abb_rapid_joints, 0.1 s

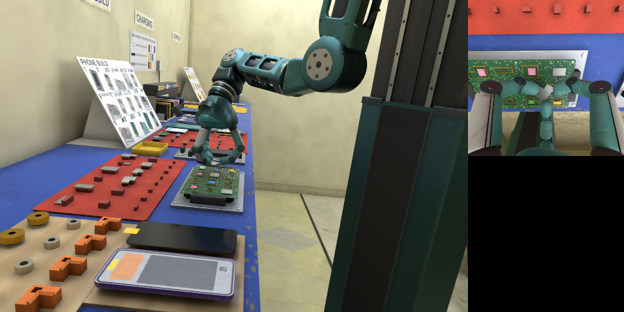R joints 72 0 96 40 -105 80, 232 -242 45, 0 0 -100, -82 -58 0, 27, tips 0 -22 136, 19 11 137, -19 11 136. Torso joints 813. Base. Camera 474 457 262, -38 -89 -25, -93 37 9
MoveAbsJ [71.6,-0.1,95.5,39.6,-105.0,80.4], vmax, fine, tool0;
g_MoveTo 27.4;
Set_thumb [0.0,-22.0,136.4];
Set_index [18.7,10.8,136.5];
Set_middle [-19.4,11.2,136.0];
Set_torso [812.5];
Set_base [0.0,0.0,0.0];

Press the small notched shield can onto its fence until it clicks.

MoveAbsJ [73.4,-6.8,102.4,40.2,-94.2,93.5], vmax, fine, tool0;
g_MoveTo 12.3;
Set_thumb [0.0,-19.1,135.0];
Set_index [15.7,7.8,134.5];
Set_middle [-16.4,7.2,133.4];
